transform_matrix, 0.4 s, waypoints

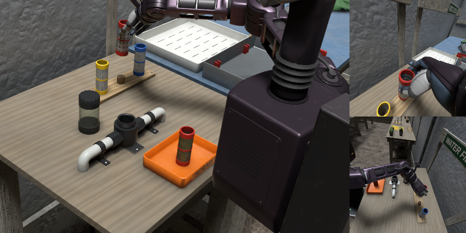R 707 -181 203, 49 34 -81, 57 -82 1, 30, tips 13 19 104, 18 60 105, 4 61 105, -11 55 102, -23 57 92. Camera -293 624 765, 57 -61 -55, -67 -73 11
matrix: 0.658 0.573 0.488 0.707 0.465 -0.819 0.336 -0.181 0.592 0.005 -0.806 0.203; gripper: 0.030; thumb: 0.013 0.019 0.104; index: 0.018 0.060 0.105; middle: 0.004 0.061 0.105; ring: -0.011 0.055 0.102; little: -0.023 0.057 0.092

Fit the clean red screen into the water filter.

matrix: 0.464 0.826 0.319 0.571 0.684 -0.563 0.464 -0.084 0.563 0.003 -0.826 0.209; gripper: 0.015; thumb: 0.015 0.039 0.098; index: 0.017 0.048 0.102; middle: 0.004 0.053 0.103
